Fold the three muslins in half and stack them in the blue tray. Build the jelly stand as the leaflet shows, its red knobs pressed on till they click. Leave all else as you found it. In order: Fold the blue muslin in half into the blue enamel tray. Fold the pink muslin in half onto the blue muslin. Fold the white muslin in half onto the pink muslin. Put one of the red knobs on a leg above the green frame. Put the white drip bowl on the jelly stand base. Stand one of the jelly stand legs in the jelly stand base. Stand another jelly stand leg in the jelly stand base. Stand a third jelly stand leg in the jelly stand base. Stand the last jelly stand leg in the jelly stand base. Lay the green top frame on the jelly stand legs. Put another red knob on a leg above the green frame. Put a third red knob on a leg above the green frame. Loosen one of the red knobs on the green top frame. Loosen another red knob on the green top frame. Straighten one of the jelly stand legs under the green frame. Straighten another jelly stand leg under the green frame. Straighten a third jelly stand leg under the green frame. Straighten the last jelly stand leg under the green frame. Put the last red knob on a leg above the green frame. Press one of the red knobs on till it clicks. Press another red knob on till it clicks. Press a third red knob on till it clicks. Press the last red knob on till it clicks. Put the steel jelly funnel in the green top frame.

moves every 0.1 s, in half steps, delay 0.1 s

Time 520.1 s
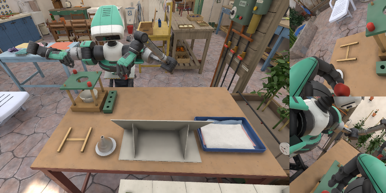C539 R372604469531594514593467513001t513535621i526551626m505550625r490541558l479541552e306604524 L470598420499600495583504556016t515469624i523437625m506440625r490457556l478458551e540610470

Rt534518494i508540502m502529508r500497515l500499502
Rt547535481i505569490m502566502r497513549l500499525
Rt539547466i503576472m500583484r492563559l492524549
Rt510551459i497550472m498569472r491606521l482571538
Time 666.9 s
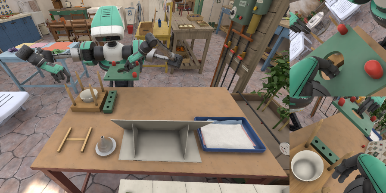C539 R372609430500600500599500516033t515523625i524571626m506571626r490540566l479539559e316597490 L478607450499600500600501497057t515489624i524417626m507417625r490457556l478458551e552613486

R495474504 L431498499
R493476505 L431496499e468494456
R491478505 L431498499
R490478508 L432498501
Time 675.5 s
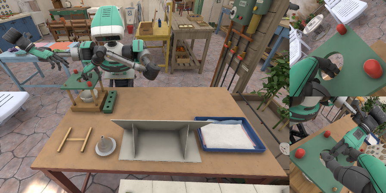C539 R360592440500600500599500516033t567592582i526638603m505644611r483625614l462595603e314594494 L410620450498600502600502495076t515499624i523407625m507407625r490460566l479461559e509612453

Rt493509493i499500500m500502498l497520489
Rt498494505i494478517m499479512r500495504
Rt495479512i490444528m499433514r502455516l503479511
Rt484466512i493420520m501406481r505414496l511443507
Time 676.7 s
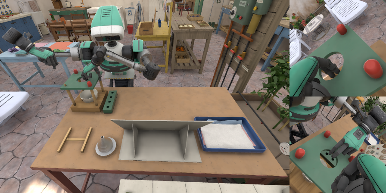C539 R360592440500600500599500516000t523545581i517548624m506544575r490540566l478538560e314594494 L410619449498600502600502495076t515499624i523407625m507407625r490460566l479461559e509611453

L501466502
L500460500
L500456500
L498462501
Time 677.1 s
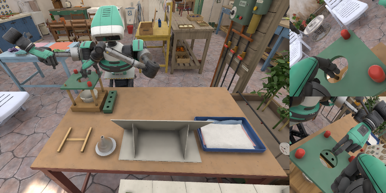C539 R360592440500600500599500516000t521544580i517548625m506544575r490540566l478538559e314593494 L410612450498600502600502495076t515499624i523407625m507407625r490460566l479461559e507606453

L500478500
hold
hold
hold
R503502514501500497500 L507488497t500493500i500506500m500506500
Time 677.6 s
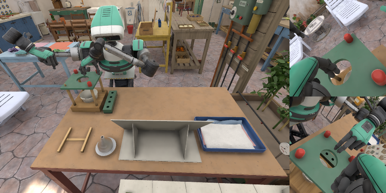C539 R360592440500600500599500516000t521544580i517548625m506544575r490540566l478538559e314593494 L410609449498600502600502495076t515499624i523407625m507407625r490460566l479461559e506605452

R504504528502500495500 L516478492t500487500i500512500m500511500
R508506538503500492500 L531478486500498500500t500487500i500512500m500512500
R509506539505500490500 L546486480500494500500t500499500i500502500m500504500
R512508536505500490500 L567494474498492501500t500490499i500505500m500505499r500500499l500500499
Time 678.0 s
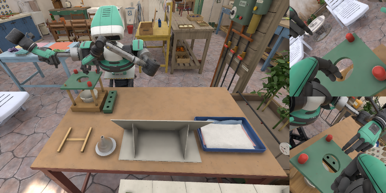C539 R362593447505600502599495516000t521544580i517548625m506544575r490540566l478538559e312596499 L416606447498600502600502497053t515487624i523419625m507419625r490460566l479461559e510604453

R513510534505500490500 L582498468498490501500t500499500i500502500m500502500r500500499l500501500
R513510529503500492500 L593502469497488499500t500496500i500505500m500505500r499500500
R510508526503500492500 L595500468499488498500t501491499i500505499m500505499r500500499l501500500e571508533
R509508522505500492500 L593502469499488498500t502474494i499513498m499512497r500500497l500499498
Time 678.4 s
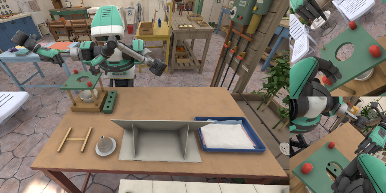C539 R365595453511599505598488516000t521544580i517548625m506544575r490540566l478538559e309598505 L433606440498600500600502505043t515482624i523423625m507424625r490460566l479461559e523607459

R508508521505500492500 L590502466500488500500t500496500i500503500m500502500r501500500l500499500
R508508521503500492500 L584506463498490501500t499510502i501496501m500496502r500500501l500500501
R510508520502500493500 L584510461498490501500m500494502r500500502
R509506518503502492500 L582516462499490498500
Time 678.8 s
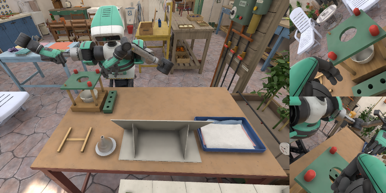C539 R367597457516598507597483516000t521544580i517548625m506544575r490540566l478538559e308600509 L451607433497600499599503512041t515480624i524424625m506424625r490460566l479461559e535610466

R507506519504500494500 L581522460499490498500
R507506519504500494500 L580528458497490499500
R508506516502500495500 L580532456498490501500e538510539
R508504516502500493500 L580534456498490501500
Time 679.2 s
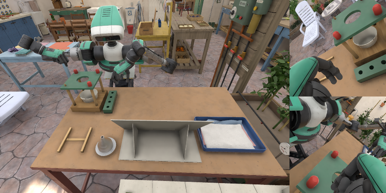C539 R368599461520597509597478515000t521544580i517548625m506544575r490540566l478538559e307601513 L467612424497600498598503519044t515483625i524423625m506424625r490460566l479461560e543613473

R506504517502500493500 L578538457497490499500
R506506515504500494500 L577540460497490499500
R506506515504500494500 L575544461499490498500
R507506512502500495500 L574544459498490501500
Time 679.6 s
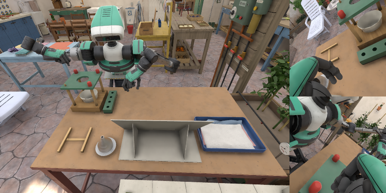C539 R370600464525596512595474514000t521544580i517548625m506544575r490540566l478538559e307602516 L483620415497600497597503526044t515483625i524423625m506424625r490460566l479461560e548615480

R507506512502500495500 L574544459498490501500
R507506512502500495500 L573544461497490499500
R504506511502500495500 L572546464499490498500
R504506511 L570548465499490498500
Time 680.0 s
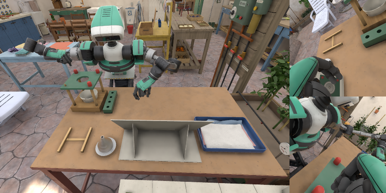C539 R371601466528595513594470514000t521544580i517548625m506544575r490540566l478538559e306603519 L497630407497600496594504533044t515483625i524423625m506424625r490460566l479461560e550618484

R504508511 L569550467500490500500
R506508510 L567552468500490500500e507504512
R505508509 L567556468497492499500
R505506509 L565560469497492499500
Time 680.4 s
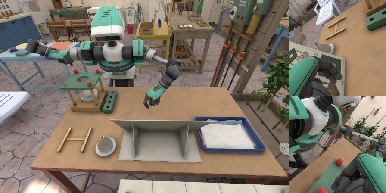C539 R372603468528595513594470514000t521544580i517548625m506544575r490540566l478538559e306603522 L511640400497600496592504539044t515483625i524423625m506424625r490460566l479461560e552619486

R504506509 L561562470499490498500
R503506507 L556558474499490498500
R502506506 L547552478499492498500
R501506504 L537540484
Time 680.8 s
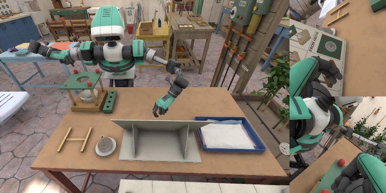C539 R373604469528595513594470514000t521544580i517548625m506544575r490540566l478538559e306604523 L522651395498600495590504544044t515483625i524423625m506424625r490460566l479461560e551621486

R501504504 L524528489500498500500
L512514493500498500500
hold
L500500500
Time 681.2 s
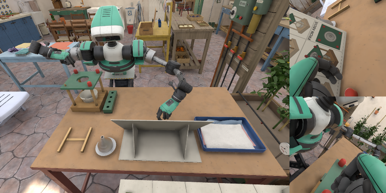C539 R373605470528595513594470514000t521544580i517548625m506544575r490540566l478538559e306604524 L526656392498600496589504545044t515483625i524423625m506424625r490460566l479461560e550623485

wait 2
R500500500 L500502500t500497500i500501500m500501500
R500502500 L497506499t501487498i499505499m500505499r500500499l500500499
R500504500 L495512498t500497500i500502500m500502500r499500500l500501500
R497504499 L495518498t501492498i500504499m500504499l500500499
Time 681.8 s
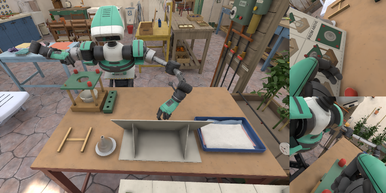C539 R373605470528595513594470514000t521544580i517548625m506544575r490540566l478538559e306604524 L526657392498600495589504546038t515479624i524425625m506425625r490460566l479461559e550623485

R497504499 L496524500t500505501i500500501m500500501r500500501l500500501
R497506499 L497526499
R500508500 L497526499
R501508502 L500526500
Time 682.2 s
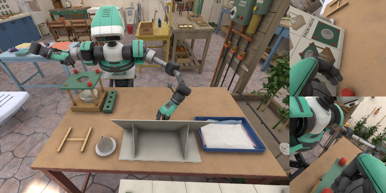C539 R373606470528595513594470514000t521544580i517548625m506544575r490540566l478538559e306604524 L525662392498600496589504546036t515478624i523427626m506427626r490460566l478461560e549625485

R501506502 L501524502
R498504501 L501522502
R498504501 L500516500
L500512500
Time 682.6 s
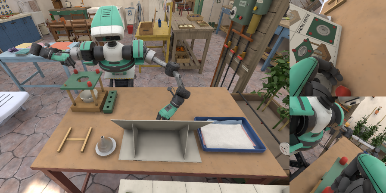C539 R373607470528595513594470514000t521544580i517548625m506544575r490540566l478538559e306604525 L525667392498600496589504546038t515480625i523427626m506427626r490460566l478461560e549627485

hold
R500500500
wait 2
Lt500494500i500507500m500506500
L502500499
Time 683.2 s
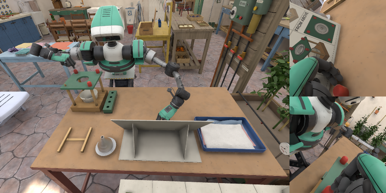C539 R373608470528595513594470514000t521544580i517548625m506544575r490540566l478538559e306604525 L525668392498600495589504546038t515480625i523427626m506427626r490460566l478461560e549627485

Lt500494500i500507500m500506500
Lt500495500i500507500m500506500
Lt500495500i500507500m500506500
Lt500495499i500507499m500506499
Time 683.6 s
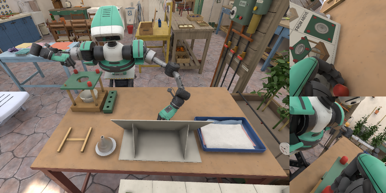C539 R373608470528595513594470514000t521544580i517548625m506544575r490540566l478538559e306604525 L525668392498600495589504546021t515472625i524437626m506435626r490460566l478461560e549627485

Lt500498499i500503499m500502499
Lt500490497i499505498m500504498r500500498l501500499
Lt501482495i499507498m500507497r500500497l501500497
Lt502478493i498510497m500509496r500500497
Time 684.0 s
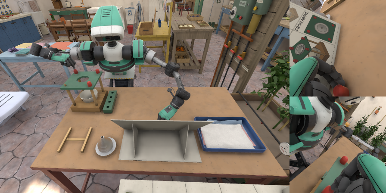C539 R373608470528595513594470514000t521544580i517548625m506544575r490540566l478538559e306604525 L525668392498600495589504546018t515472624i524439626m506437626r490460565l479461559e549627485

Lr500500497l501500497
Li498510496m499511495r500500497l501500497
Lr500500497
Lr500500497l500500498
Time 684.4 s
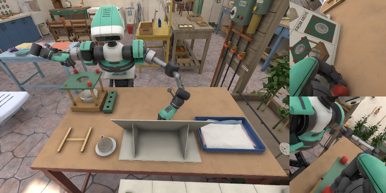C539 R373608470528595513594470514000t521544580i517548625m506544575r490540566l478538559e306604525 L525668392498600495589504546016t515470624i523440626m506437625r490460562l479461556e549627485

Lm500510496r500500497l500500498
hold
Lr500499498l500499498
hold
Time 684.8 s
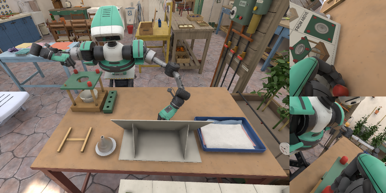C539 R373608470528595513594470514000t521544580i517548625m506544575r490540566l478538559e306604525 L525668392498600495589504546016t515470624i523440625m506438625r490460559l479461553e549627485

hold
L498484501t503480493r499499499l500499499
L498468501
L497448503
L496434506r500499499l500499499e509474501
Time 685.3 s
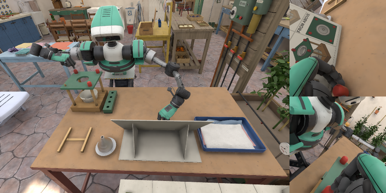C539 R373608470528595513594470514000t521544580i517548625m506544575r490540566l478538559e306604525 L525665392498600495589504545016t515470624i524440625m507438625r490459557l478459551e549625485

L490424512500504500500
L480422514500506500500
L463424521500510500500
L449426524500510500500
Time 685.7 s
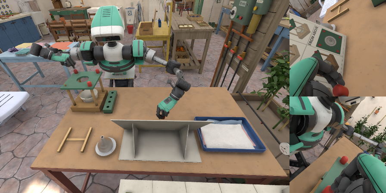C539 R373608470528595513594470514000t521544580i517548625m506544575r490540566l478538559e306604525 L522652394498600495590504544016t516470624i524440625m507438625r490458556l478458551e551621485

L434430528501510502500
L423434529501510502500
L415440530501512502500
L413442529500512500500e491484482
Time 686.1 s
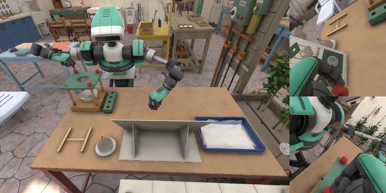C539 R373608470528595513594470514000t521544580i517548625m506544575r490540566l478538559e306604525 L508636400498600495593504536016t516470624i524440625m507438625r490458556l478458551e550618483

L415446529502512499500
L416446528501510502500
L418448527501510502500
L419448525501512502500
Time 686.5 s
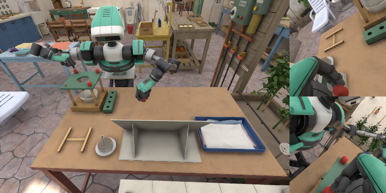C539 R373608470528595513594470514000t521544580i517548625m506544575r490540566l478538559e306604525 L493626405498600496595504530016t516470624i524440625m507438625r490458556l478458551e548616480

L419448525500512500500
L417448523500512500500
L415450524500512500500
L414450522501512502500
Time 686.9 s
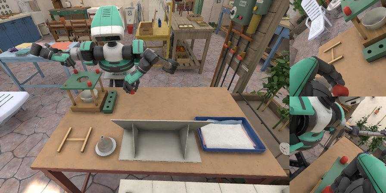C539 R373608470528595513594470514000t521544580i517548625m506544575r490540566l478538559e306604525 L477616411497600496598504522016t516470624i524440625m507438625r490458556l478458551e542614472

L414454522501512502500e458474463
L412456523501512502500
L411460524500512500500
L410466522500512500500
